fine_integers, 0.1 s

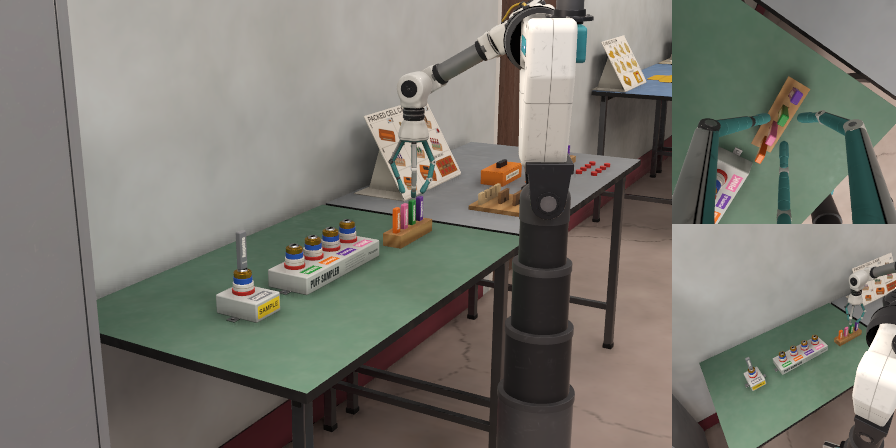R 300 -668 133, 0 0 -100, -91 42 0, 48, tips 0 -30 199, 26 15 199, -26 15 199. Base. Camera 182 1844 795, 13 -95 -29, -99 -13 -2
29950,-66789,13266,-16901,26447,-14,4790,0,-3049,19931,2638,1472,19918,-2626,1521,19919,0,0,0

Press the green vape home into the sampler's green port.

29883,-66885,13223,-16898,26473,-51,4807,0,-3055,19928,2667,1455,19915,-2644,1521,19916,10,-28,0
